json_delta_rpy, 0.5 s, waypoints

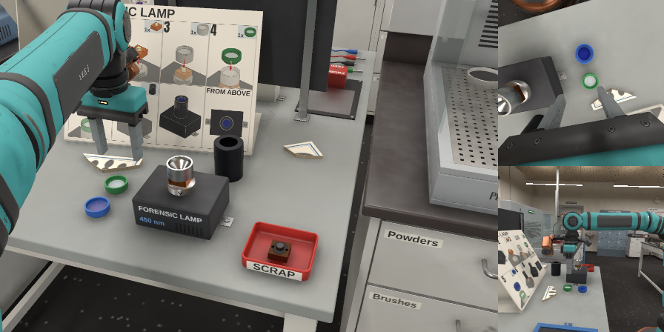R 574 410 97, 0 -1 -100, -38 92 -1, 59. Camera 156 -203 561, 65 50 -57, 62 -79 2

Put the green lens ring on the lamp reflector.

{"arm": {"position": {"x": -5.0, "y": 22.2, "z": -56.1}, "rotation": {"roll": 0.4, "pitch": 0.0, "yaw": 0.0}}}
